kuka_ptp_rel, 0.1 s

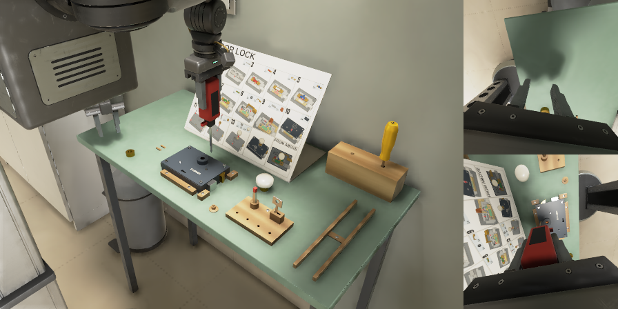R joints 94 0 -113 103 -66 -2 101, 430 -18 218, 1 0 -100, -100 -3 -1, 42. L joints 65 47 -119 116 -51 -35 41, 316 313 46, 0 0 -100, 94 -34 0, 41. Torso joints 921. Base. Camera -173 -649 659, 60 56 -57, 68 -74 0

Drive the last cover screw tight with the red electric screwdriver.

R: PTP_REL {A1 -0.24, A2 1.61, A3 -0.34, A4 1.09, A5 0.05, A6 -0.58, A7 -0.33}
R: GRIP(31.9)
L: PTP_REL {A1 -0.02, A2 0.05, A3 -0.01, A4 0.00, A5 0.06, A6 -0.01, A7 -0.08}
